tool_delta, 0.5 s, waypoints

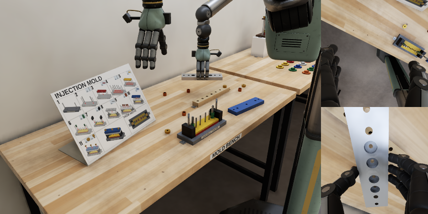R 205 514 1397, 0 100 -1, -10 -1 -100, 50, tips 0 -37 144, 23 31 146, 0 31 146, -23 31 146. L -26 242 839, 0 100 0, 38 0 92, 126, tips 0 76 145, 23 -74 147, 0 -74 147, -23 -74 147. Base. Camera 655, -2 45 89, 100 4 0

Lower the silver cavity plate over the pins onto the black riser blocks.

R477685456500501442485t500524494i500486497m500486497r500486497 L500499500500500500500
